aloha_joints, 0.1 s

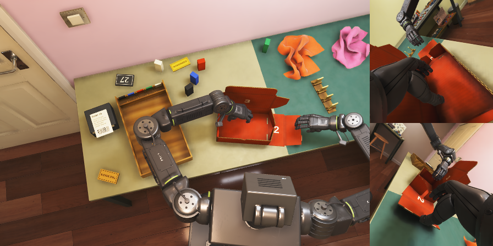R joints 53 68 -69 92 141 -61 -89, 458 -241 69, 2 42 -91, 6 91 42, 49, tips 13 8 104, 17 70 105, 4 70 105, -10 72 102, -23 73 92. L joints 79 40 -89 104 98 -52 -29, 468 37 88, 0 0 -100, -5 100 0, 63, tips 12 -1 104, 18 -77 105, 3 -77 105, -11 -78 103, -23 -77 91. Torso joints 638. Base. Camera 0 159 1448, 30 7 -95, 10 -99 -5
[1.387, 0.694, -1.562, 1.811, 1.702, -0.910, -0.514, 0.78, 0.012, -0.001, 0.104, 0.018, -0.077, 0.105, 0.003, -0.077, 0.105, -0.011, -0.078, 0.103, -0.023, -0.077, 0.091, 0.926, 1.191, -1.203, 1.608, 2.456, -1.061, -1.560, 0.61, 0.013, 0.008, 0.104, 0.017, 0.070, 0.105, 0.004, 0.070, 0.105, -0.010, 0.072, 0.102, -0.023, 0.073, 0.092, 0.638, 0.000, 0.000, 0.000]

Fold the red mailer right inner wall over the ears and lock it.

[1.282, 0.646, -1.601, 1.744, 1.625, -0.824, -0.546, 0.78, 0.012, -0.001, 0.104, 0.018, -0.077, 0.105, 0.004, -0.077, 0.105, -0.011, -0.078, 0.103, -0.024, -0.079, 0.091, 0.881, 1.153, -1.192, 1.541, 2.497, -1.094, -1.652, 0.61, 0.013, 0.008, 0.104, 0.017, 0.069, 0.105, 0.004, 0.070, 0.105, -0.010, 0.071, 0.102, -0.023, 0.073, 0.092, 0.638, 0.000, 0.000, 0.000]
